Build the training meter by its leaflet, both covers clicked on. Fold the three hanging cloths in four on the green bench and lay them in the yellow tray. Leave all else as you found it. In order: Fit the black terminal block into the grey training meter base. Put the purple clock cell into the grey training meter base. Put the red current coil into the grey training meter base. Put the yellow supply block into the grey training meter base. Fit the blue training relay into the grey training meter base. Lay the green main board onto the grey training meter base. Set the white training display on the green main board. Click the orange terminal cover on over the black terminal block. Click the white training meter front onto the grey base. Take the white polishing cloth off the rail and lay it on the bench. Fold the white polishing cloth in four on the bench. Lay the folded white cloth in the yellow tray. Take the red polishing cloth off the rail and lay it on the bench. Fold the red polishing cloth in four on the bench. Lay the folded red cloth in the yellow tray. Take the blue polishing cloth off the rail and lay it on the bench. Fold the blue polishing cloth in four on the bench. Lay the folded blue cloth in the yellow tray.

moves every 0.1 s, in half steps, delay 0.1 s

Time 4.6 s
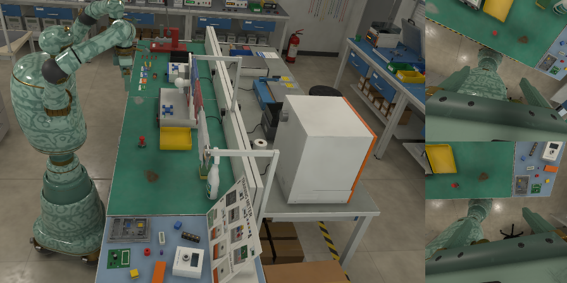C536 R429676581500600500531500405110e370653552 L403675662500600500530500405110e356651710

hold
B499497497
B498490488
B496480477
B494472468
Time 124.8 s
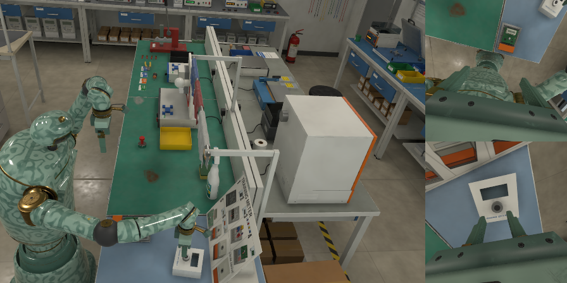C536 R502807479500600500493500400045e434750451 L415718535500600500511500401110e389691597

R503524498
hold
R498500501
hold
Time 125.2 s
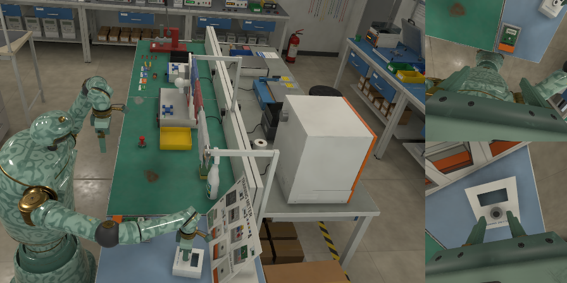C536 R503812478500600500492500400045e435753452 L415718535500600500511500401110e389691597

hold
hold
R500512500500500500497
R499524498500500500495
R497528500
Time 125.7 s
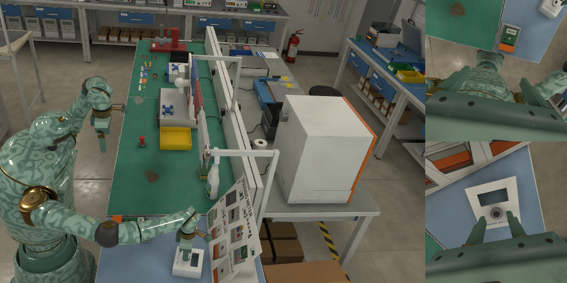C536 R503814478500600500492500400040e435754452 L414718535500600500511500401110e389691597

R497524500
R497514500
hold
hold
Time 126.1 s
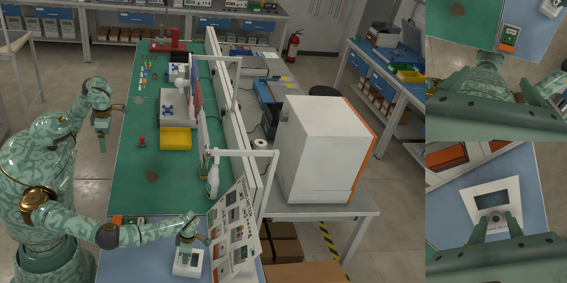C536 R503818478500600500492500400040e435756452 L415718535500600500511500401110e389691597

hold
R500500500500500500460
hold
hold
R498498501
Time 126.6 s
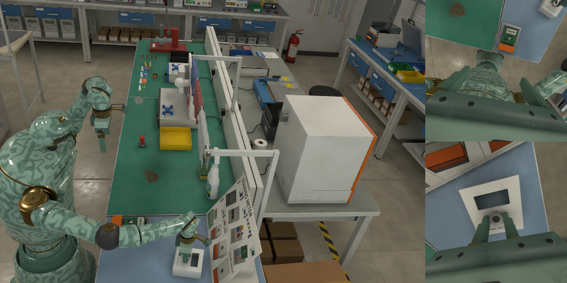C536 R503818478500600500492500400029e435756452 L415718535500600500511500401110e389691597

hold
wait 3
R497476500
R496450501
R494422502
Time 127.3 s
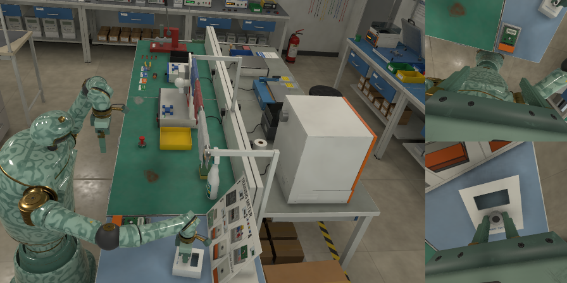C536 R502817478500600500492500400029e435755452 L415718535500600500511500401110e389691597

R487414506
R462432522498496501500
R436464541498494501500
R419488552500494500500
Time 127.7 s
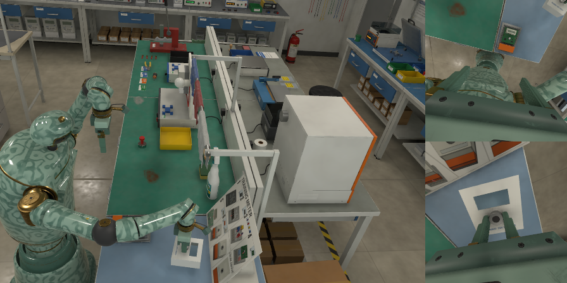C536 R499801480500600500493500400029e433748449 L415718535500600500511500401110e389691597

R415496556501494502500
R413500557500492503500
R415500556500492503500
R415502556501492502500
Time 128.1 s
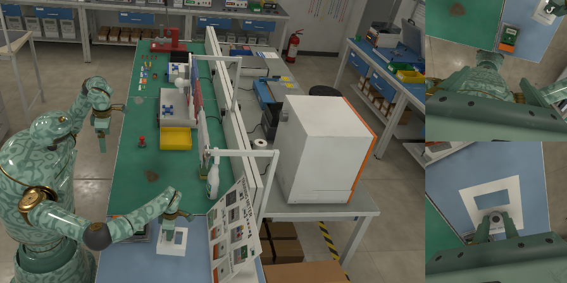C536 R480800493500600499498499400029e429744441 L415718535500600500511500401110e389691597

R413502557501492502500
R413502557501494502500
R414500559501494502500
R415500556500492500500
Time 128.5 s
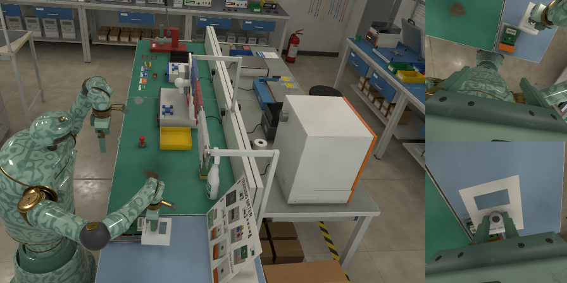C536 R465800503501600500503500400029e428742441 L415718534500600500511500401110e389691597

R415502556498492501500
R415502556500492503500
R419504555501494502500
R442514539501496502500
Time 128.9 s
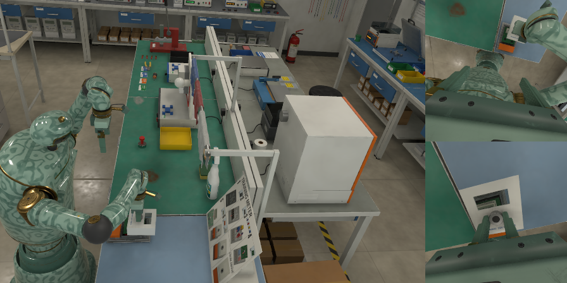C536 R448800515500600499508499400029e429738445 L415718535500600500511500401110e389691597

R469524519
R489520508501498502500
hold
hold
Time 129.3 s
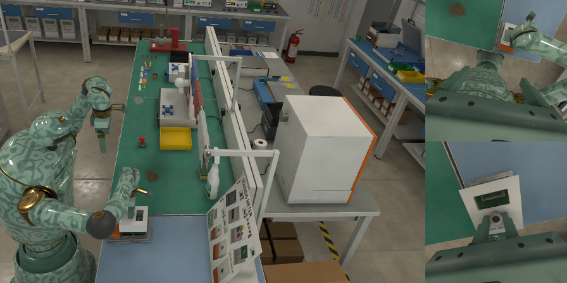C536 R440804520500600499510499401029e431738449 L415718534500600500511500401110e389691597

hold
R500500500
R500504500
R500506500
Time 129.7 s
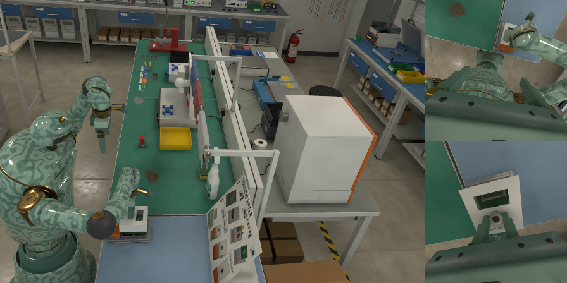C536 R440804520500600500511500401029e431739449 L415718535500600500511500401110e389691597

R498508501
R500508500
R500510500
R500510500500502500500
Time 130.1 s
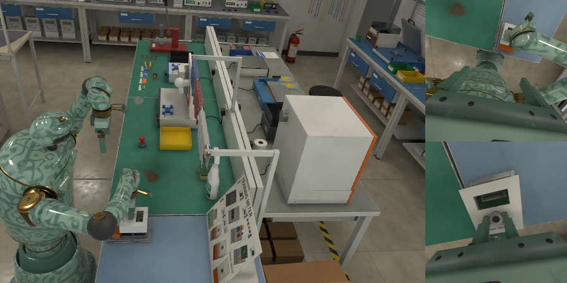C536 R440806520500600500511500401029e432740449 L415718535500600500511500401110e389691597

R497510500
R499510498
R500510500
R500510500
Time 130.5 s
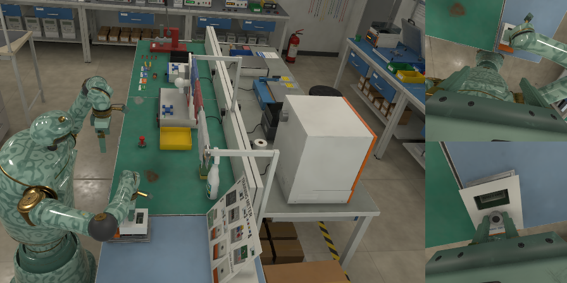C536 R440808520500600500510500400029e432741449 L415718535500600500511500401110e389691597

R498510501
R497510500
R498510501
R500510500
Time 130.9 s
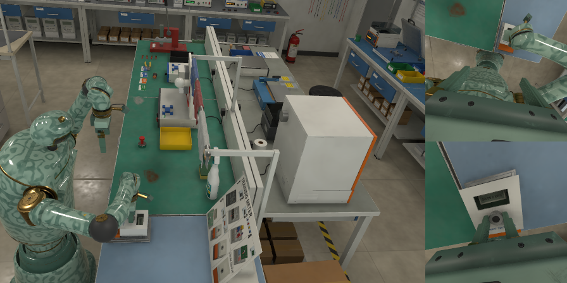C536 R440810520500600500510500400029e432743449 L415718535500600500511500401110e389691597

R500510500
R500510500
R499510498
R499498498
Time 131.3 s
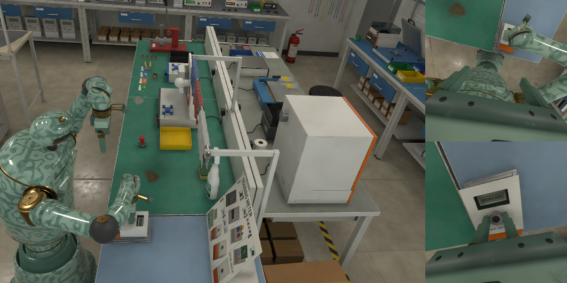C536 R440812520500600500510500400029e433744449 L414718534500600500511500401110e389691597

hold
hold
R498498501
hold
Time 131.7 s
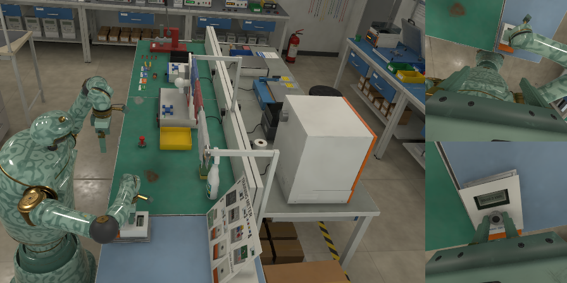C536 R440812520500600500510500400029e433744449 L415718535500600500511500401110e389691597

hold
R500502500
R500508500
R499512498
R499518498
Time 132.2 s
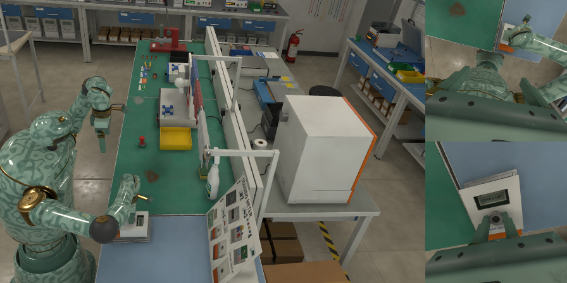C536 R440812520500600500510500400029e433744449 L414718534500600500511500401110e389691597

R499522498
R500524500
hold
R500526500
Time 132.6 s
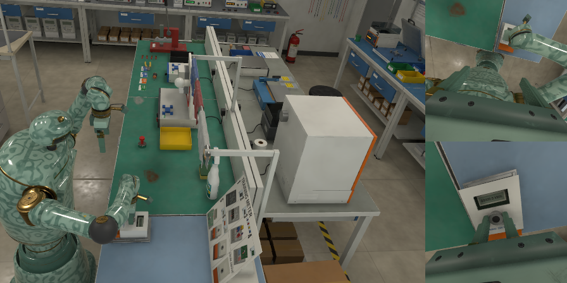C536 R440813520500600500510500400029e433744449 L414718534500600500511500401110e389691597

hold
hold
hold
R500528500
hold
hold
R500526500
hold
hold
hold
R498528501
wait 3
R500524500
R500520500
R498516501
R498510501
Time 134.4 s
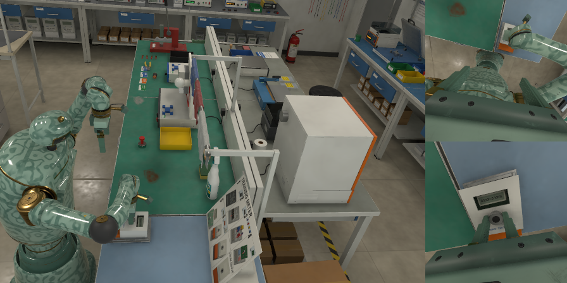C536 R440813520501600500510499400029e433744449 L414718535500600500511500401110e389691597

R498504501
R498500501
R498496501
R498494501
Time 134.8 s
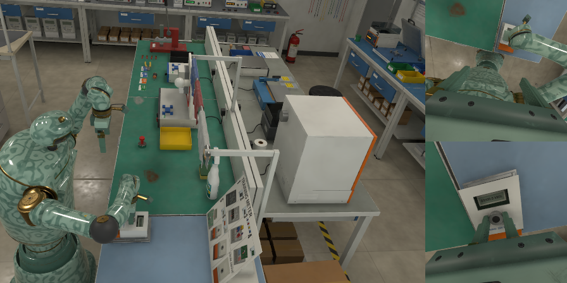C536 R440813520500600500510500400029e433744450 L414718535500600500511500401110e389691597

hold
hold
R500496500502500499500
hold
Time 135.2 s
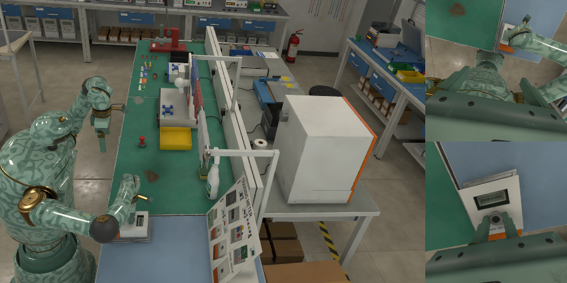C536 R440812520500600499510499400029e433744450 L414718535500600500511500401110e389691597

hold
hold
R498500501
R498502501
hold
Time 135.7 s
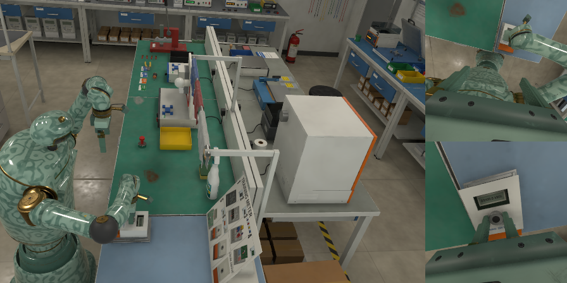C536 R440813520500600500510500400029e433744449 L414718535500600500511500401110e389691597

hold
hold
R500500500501500502516
hold
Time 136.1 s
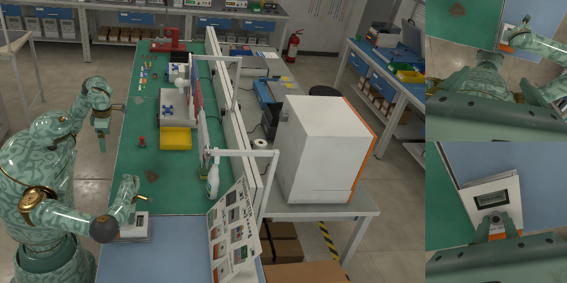C536 R440813520500600500510500400045e433744450 L414718535500600500511500401110e389691597

hold
R497500500
hold
hold
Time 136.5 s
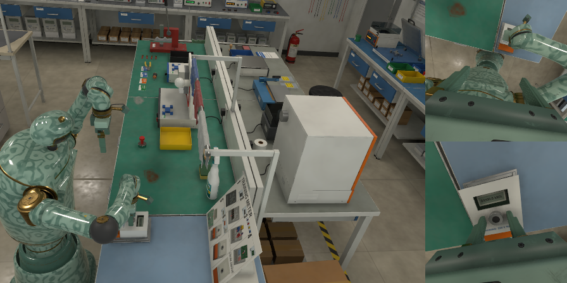C536 R440813520500600500510500400045e433744449 L414718535500600500511500401110e389691597

hold
R500480500
R499458498499498498500
R497434495
R491422491
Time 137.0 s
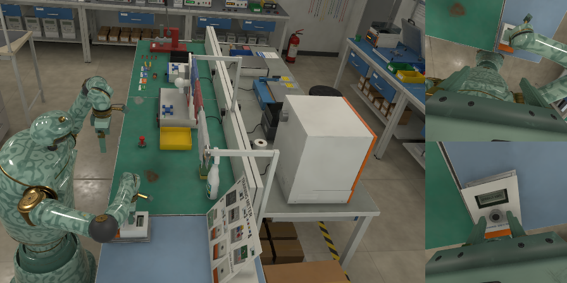C536 R440809520500600500510500401045e432741449 L415718535500600500511500401110e389691597

R488416484
R486420480
R487436482
R491456487
